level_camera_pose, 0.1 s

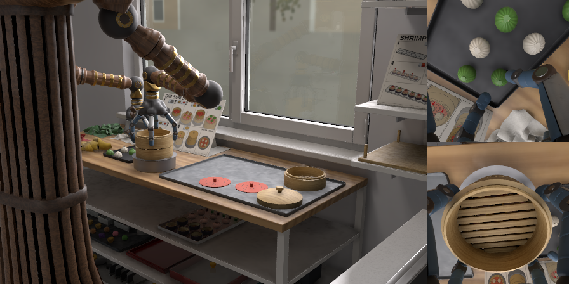R -273 527 2164, 0 100 0, 0 0 100, 164, tips 0 -93 179, 91 0 179, 0 90 179, -92 0 179. L -387 610 2472, 3 100 -4, -76 0 -64, 43, tips 0 31 179, 146 0 158, 0 -32 179, -146 0 157. Base. Camera 670, 0 25 97, 100 0 0
R432632791500600500500500600164t500500500i500500500m500500500r500500500 L403652868503600496424500436043t500500500i500500500m500500500r500500500 B500500500

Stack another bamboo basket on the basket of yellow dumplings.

R432633791500600500500500600149t500504501i493500501m500494501r508500501 L403652868503600496424500435044i499500501r500500501
